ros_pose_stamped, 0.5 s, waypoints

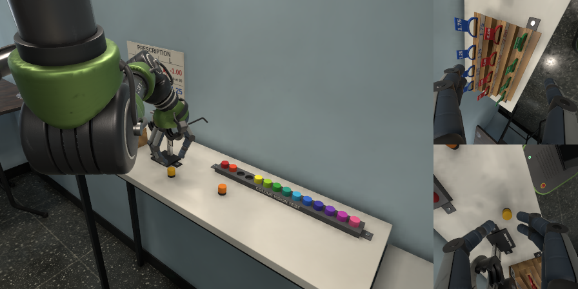R 477 -56 66, -3 1 -100, -86 51 3, 36, tips 0 -27 145, 12 26 147, -12 26 147. L 482 222 99, 48 0 -88, -88 0 -48, 126, tips 0 75 145, 12 -74 147, -12 -74 147. Base. Camera -77 -451 472, 79 38 -48, 45 -89 3
right_pose: {position: {x: 0.4775, y: -0.0557, z: 0.0656}, orientation: {x: 0.494, y: -0.869, z: -0.011, w: 0.009}}
right_gripper: {position: 0.0364}
right_thumb: {thumb_x: 0.0000, thumb_y: -0.0272, thumb_z: 0.1451}
right_index: {index_x: 0.0115, index_y: 0.0261, index_z: 0.1466}
right_middle: {middle_x: -0.0115, middle_y: 0.0263, middle_z: 0.1468}
left_pose: {position: {x: 0.4819, y: 0.2217, z: 0.0989}, orientation: {x: -0.685, y: 0.685, z: -0.174, w: 0.174}}
left_gripper: {position: 0.1261}
left_thumb: {thumb_x: 0.0000, thumb_y: 0.0752, thumb_z: 0.1454}
left_index: {index_x: 0.0115, index_y: -0.0741, index_z: 0.1465}
left_middle: {middle_x: -0.0115, middle_y: -0.0741, middle_z: 0.1465}
base: {forward: 0.0000, left: 0.0000, turn_left: 0.000}

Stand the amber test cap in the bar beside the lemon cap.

right_pose: {position: {x: 0.4772, y: -0.0547, z: 0.0493}, orientation: {x: 0.491, y: -0.871, z: -0.013, w: 0.009}}
right_gripper: {position: 0.0367}
right_thumb: {thumb_x: 0.0000, thumb_y: -0.0281, thumb_z: 0.1450}
right_index: {index_x: 0.0115, index_y: 0.0262, index_z: 0.1465}
right_middle: {middle_x: -0.0115, middle_y: 0.0265, middle_z: 0.1467}
left_pose: {position: {x: 0.4818, y: 0.2214, z: 0.0990}, orientation: {x: -0.685, y: 0.685, z: -0.175, w: 0.175}}
base: {forward: -0.0001, left: 0.0001, turn_left: 0.000}
